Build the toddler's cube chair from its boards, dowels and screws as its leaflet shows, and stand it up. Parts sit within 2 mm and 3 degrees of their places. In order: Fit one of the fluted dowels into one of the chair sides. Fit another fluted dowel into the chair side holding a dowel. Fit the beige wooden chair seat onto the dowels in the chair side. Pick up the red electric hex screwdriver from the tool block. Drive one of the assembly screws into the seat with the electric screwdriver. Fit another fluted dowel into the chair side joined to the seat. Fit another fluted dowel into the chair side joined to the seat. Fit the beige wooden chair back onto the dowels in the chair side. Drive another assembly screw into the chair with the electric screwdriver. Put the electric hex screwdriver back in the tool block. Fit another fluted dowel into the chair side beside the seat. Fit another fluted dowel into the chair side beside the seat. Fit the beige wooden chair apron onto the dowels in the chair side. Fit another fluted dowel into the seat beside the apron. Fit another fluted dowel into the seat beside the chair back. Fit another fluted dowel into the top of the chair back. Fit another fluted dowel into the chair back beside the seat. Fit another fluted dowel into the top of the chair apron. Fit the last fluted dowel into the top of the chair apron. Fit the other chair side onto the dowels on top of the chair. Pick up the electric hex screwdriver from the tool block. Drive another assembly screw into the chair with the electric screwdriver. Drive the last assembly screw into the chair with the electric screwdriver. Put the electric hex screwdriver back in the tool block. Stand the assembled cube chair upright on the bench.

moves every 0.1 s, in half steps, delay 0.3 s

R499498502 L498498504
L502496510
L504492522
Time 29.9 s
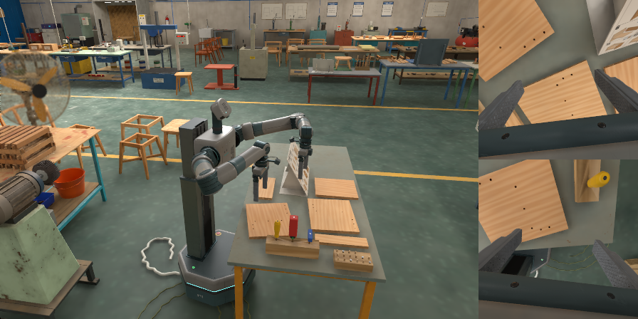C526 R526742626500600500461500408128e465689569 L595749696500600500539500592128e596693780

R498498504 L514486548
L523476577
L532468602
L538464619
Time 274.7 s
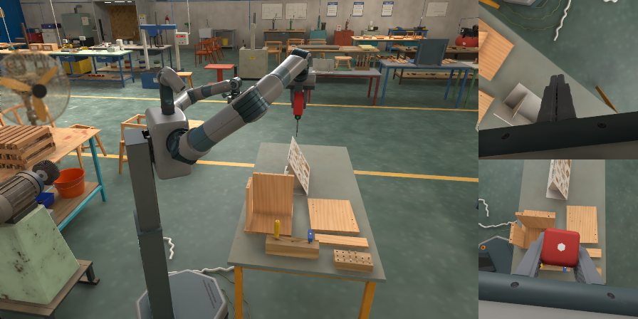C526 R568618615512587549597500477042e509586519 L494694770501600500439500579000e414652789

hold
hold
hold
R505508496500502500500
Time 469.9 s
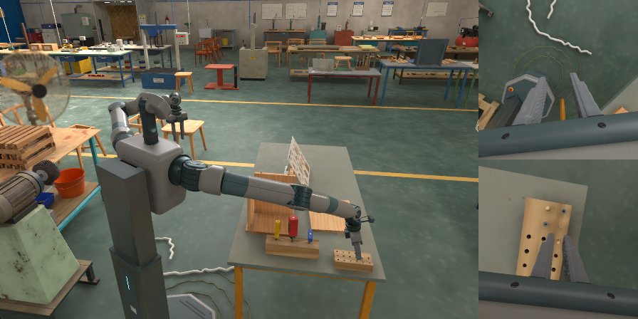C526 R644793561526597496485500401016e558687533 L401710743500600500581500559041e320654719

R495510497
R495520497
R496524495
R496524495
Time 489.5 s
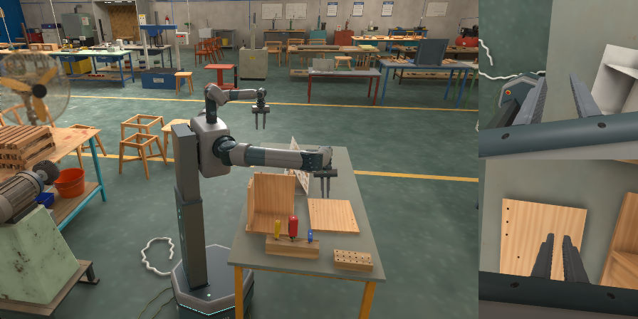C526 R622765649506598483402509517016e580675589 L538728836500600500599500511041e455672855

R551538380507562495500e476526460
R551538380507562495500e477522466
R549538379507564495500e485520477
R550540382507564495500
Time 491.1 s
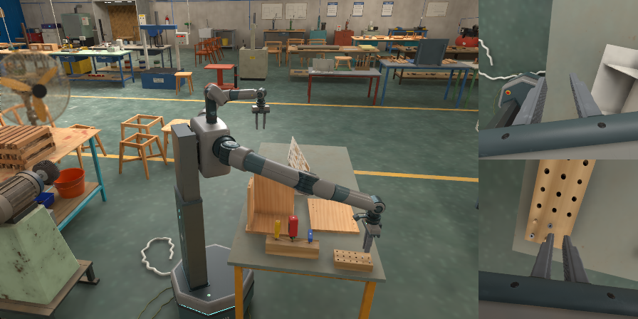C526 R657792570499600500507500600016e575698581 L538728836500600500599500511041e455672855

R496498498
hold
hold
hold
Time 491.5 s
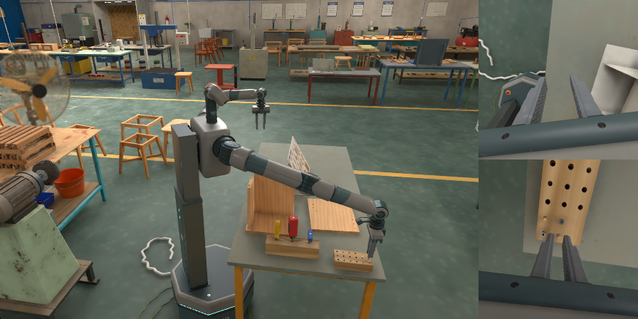C526 R659794566500600500515500599016e579705590 L538728836500600500599500511041e455672855

hold
R495508504
R494518503
R494524503
R493524501e513536545
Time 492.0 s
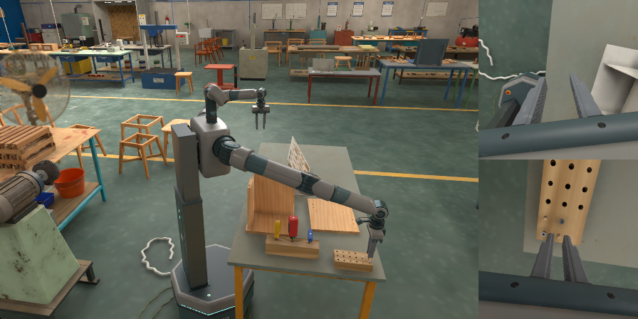C526 R659794566500600500515500599016e579705590 L538728836500600500599500511041e455672855

R494516503e510528537
Re506516523
hold
hold
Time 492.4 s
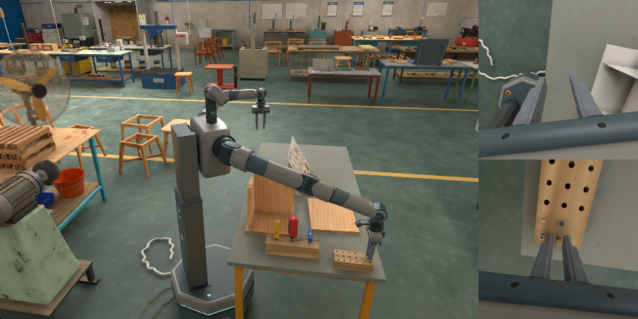C526 R659798566500600500515500599016e581709594 L538728836500600500599500511041e455672855

hold
hold
R493496501500500500484
hold
hold
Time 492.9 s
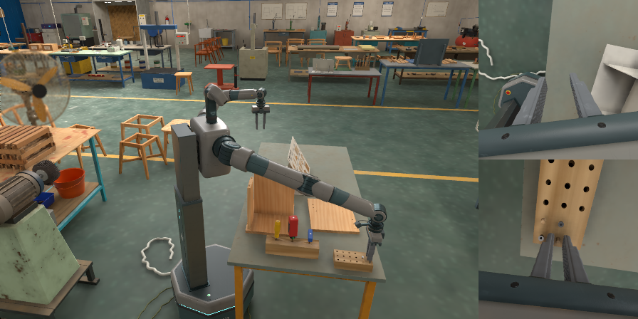C526 R659799566500600500515500599016e581711597 L538728836500600500599500511041e455672855

R495496502
R495490502
R495480502e501486489
R496474500e495478475
Re494482477
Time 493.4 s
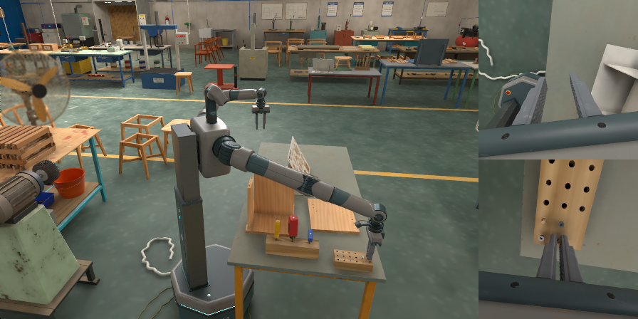C526 R659799566500600500515500599006e581711596 L538728836500600500599500511041e455672855

R495488502
hold
hold
hold
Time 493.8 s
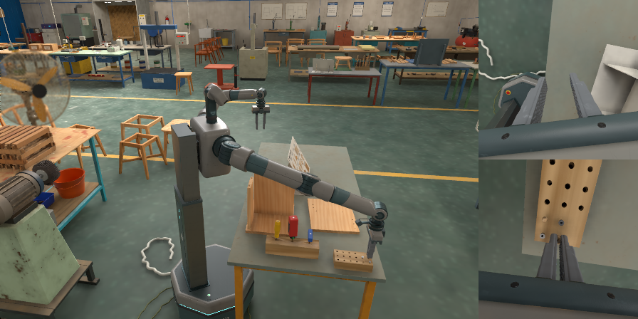C526 R659796566500600500515500599006e581708593 L538728836500600500599500511041e455672855

hold
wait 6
R492476507
R487454511
R481436515
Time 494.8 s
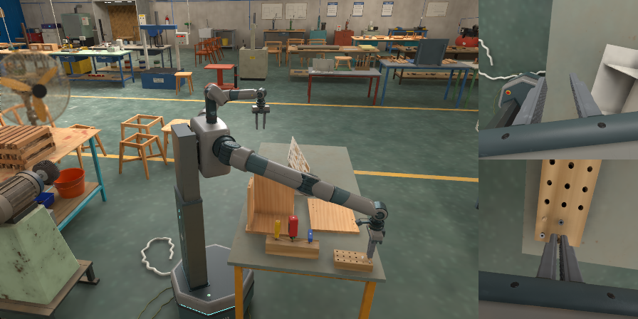C526 R659796566500600500515500599006e580707592 L538728836500600500599500511041e455672855

R469436529503500499500
R458442546
R451444560
R443438574
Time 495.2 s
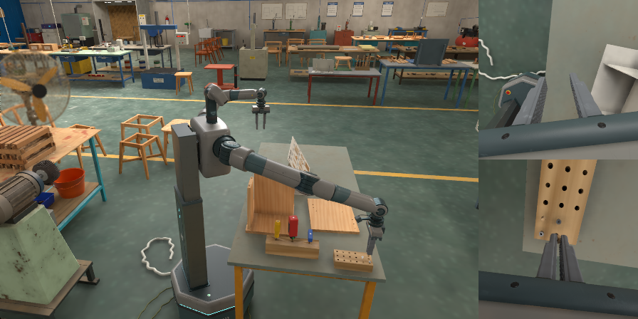C526 R658790567500600499515501599006e576700583 L538728836500600500599500511041e455672855

R437430582
R432426588
R429424589
R428426591
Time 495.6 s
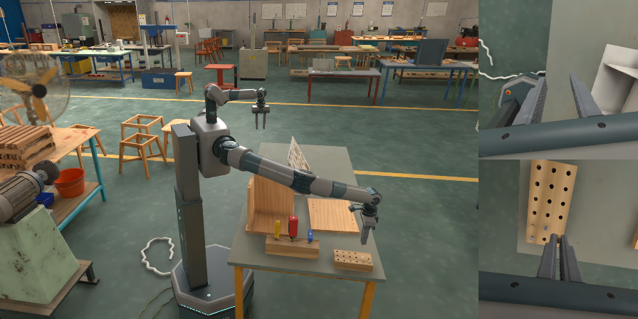C526 R651781576501600500515500599006e568690569 L538728836500600500599500511041e455672855

R428426591
R429426589
R431424590
R429424589
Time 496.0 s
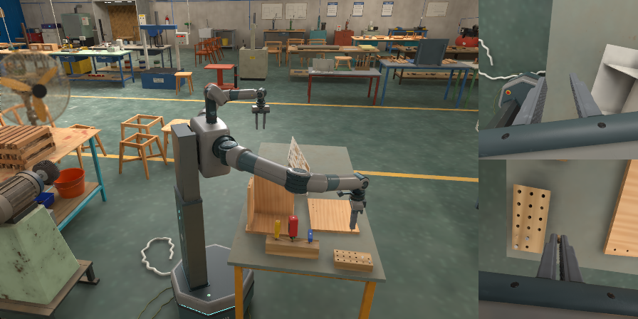C526 R640768591501600500515500599006e560685561 L538728836500600500599500511041e455672855

R431424590
R429424589
R431426590
R431426590
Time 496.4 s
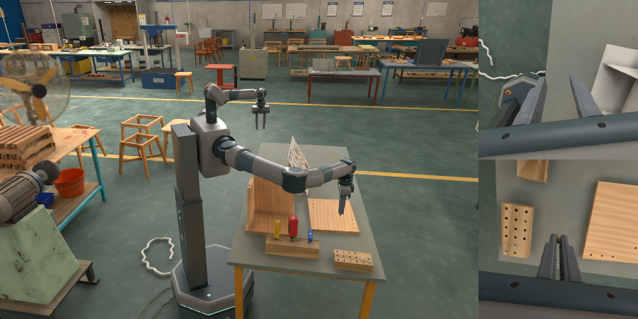C526 R628756606501600500515500599006e557682558 L538728836500600500599500511041e455672855

R430424592e521462524
R430424592e526458532
R429424589e527454534
R431424590e532456542
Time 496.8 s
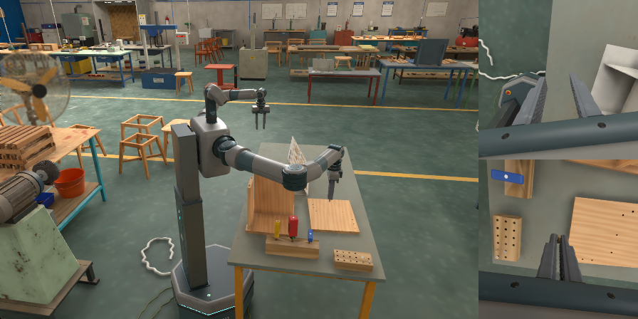C526 R616744621501600500515500599006e557678559 L538728836500600500599500511041e455672855

R429428589e534454547
R428438596e538456553
R424452598e539456559
R420474603
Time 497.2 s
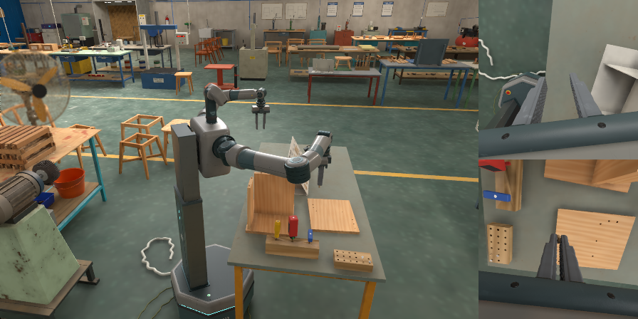C526 R605731637501600500515500599006e561671563 L538728836500600500599500511041e455672855

R419492604
R418508606
R420516603
R424522594
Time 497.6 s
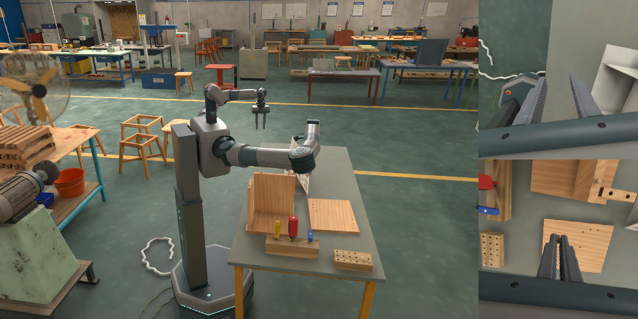C526 R593722653501600500515500599006e567664572 L538728836500600500599500511041e455672855

R437528578
R458532550
R479532523
R493522505
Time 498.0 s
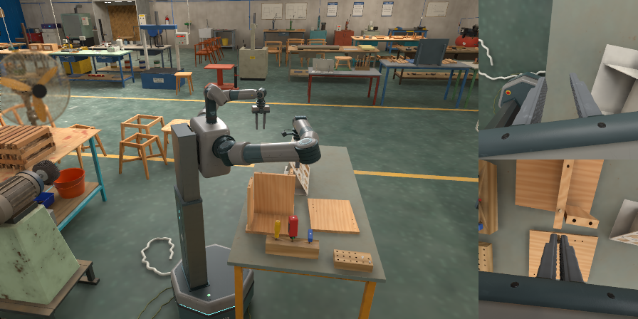C526 R579724671501600499515500599006e576660586 L538728836500600500599500511041e455672855

hold
hold
hold
hold
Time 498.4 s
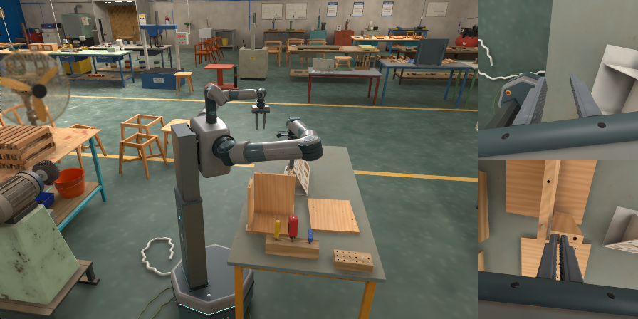C526 R574730678500600500515500599006e579661593 L538728836500600500599500511041e455672855

hold
R501502498
R503506499
R503510499
R501510498
R499510497
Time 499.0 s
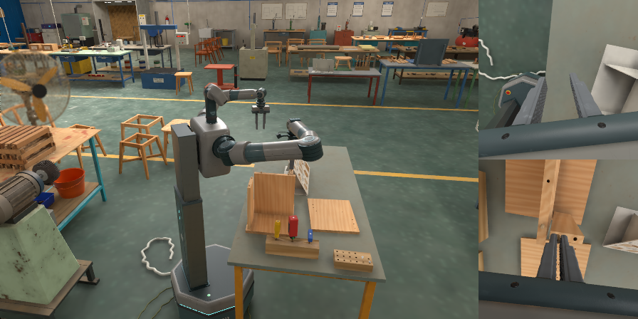C526 R574730678500600500515500599006e579661593 L538728836500600500599500511041e455672855

R497510496
R496510498
R498510499
hold
